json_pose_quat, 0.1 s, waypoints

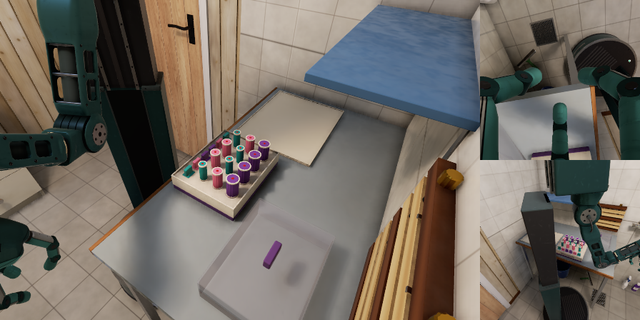R 502 -69 983, -1 1 -100, -99 -15 1, 48, tips 0 -32 152, 28 16 153, -28 16 152. Base. Camera 740 268 1468, -72 11 -68, 12 99 4
{"arm": {"position": [0.502, -0.069, 0.983], "rotation": [0.001, 0.759, -0.652, -0.007], "gripper": 0.048, "thumb": [0.000, -0.032, 0.152], "index": [0.028, 0.016, 0.153], "middle": [-0.028, 0.016, 0.152]}, "base": [0.000, 0.000, 0.000]}

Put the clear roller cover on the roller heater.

{"arm": {"position": [0.502, -0.069, 0.960], "rotation": [0.000, 0.757, -0.653, -0.008], "gripper": 0.047, "thumb": [0.000, -0.032, 0.153], "index": [0.027, 0.016, 0.153], "middle": [-0.027, 0.016, 0.153]}}
